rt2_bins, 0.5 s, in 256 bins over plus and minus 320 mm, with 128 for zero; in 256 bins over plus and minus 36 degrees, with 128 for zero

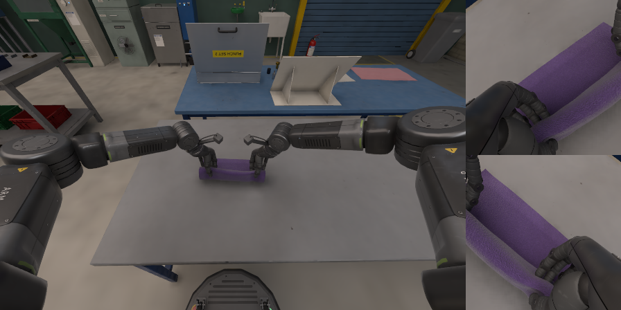R 501 -90 52, -39 15 -91, 91 19 -36, 21, tips 15 28 125, 21 64 125, 4 65 126, -13 60 122, -28 61 110. L 507 86 53, -38 -16 -91, -92 19 35, 24, tips 15 -27 124, 21 -66 125, 4 -67 125, -13 -62 122, -27 -63 110. Base. Head 0 46. Camera 86 0 608, 68 0 -73, 0 -100 0

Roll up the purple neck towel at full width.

0 133 128 128 128 175 128 207 128 128 128 128 128 128 128 128 128 128 128 128 128 128 128 133 128 128 128 175 128 194 128 128 128 128 128 128 128 128 128 128 128 128 128 128 128 128 128 128 128 128
